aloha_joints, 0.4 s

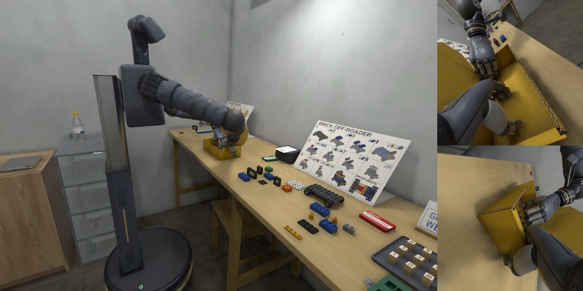R joints 66 40 -99 95 66 -24 -44, 541 -78 20, 51 1 -86, -9 100 -4, 4, tips 15 35 122, 20 54 124, 4 54 124, -13 53 121, -28 55 109. L joints 47 33 -64 85 82 -60 -49, 505 79 17, 1 0 -100, -7 100 0, 56, tips 16 -12 124, 21 -82 125, 4 -84 125, -13 -86 122, -28 -88 109. Torso joints 809. Base. Camera -94 -1082 477, 44 84 -32, 89 -45 3
[0.816, 0.579, -1.112, 1.491, 1.435, -1.045, -0.861, 0.59, 0.016, -0.012, 0.124, 0.021, -0.082, 0.125, 0.004, -0.084, 0.125, -0.013, -0.086, 0.122, -0.028, -0.088, 0.109, 1.152, 0.700, -1.724, 1.661, 1.160, -0.411, -0.770, 0.04, 0.015, 0.035, 0.122, 0.020, 0.054, 0.124, 0.004, 0.054, 0.124, -0.013, 0.053, 0.121, -0.028, 0.055, 0.109, 0.809, 0.000, 0.000, 0.000]

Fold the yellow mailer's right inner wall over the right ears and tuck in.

[0.789, 0.570, -1.114, 1.443, 1.449, -1.023, -0.916, 0.63, 0.015, -0.009, 0.125, 0.021, -0.085, 0.125, 0.004, -0.085, 0.125, -0.013, -0.086, 0.122, -0.027, -0.088, 0.109, 1.157, 0.691, -1.727, 1.647, 1.178, -0.408, -0.783, 0.01, 0.019, 0.061, 0.111, 0.020, 0.036, 0.117, 0.004, 0.044, 0.121, -0.012, 0.048, 0.120, -0.028, 0.050, 0.109, 0.807, 0.000, 0.000, 0.000]
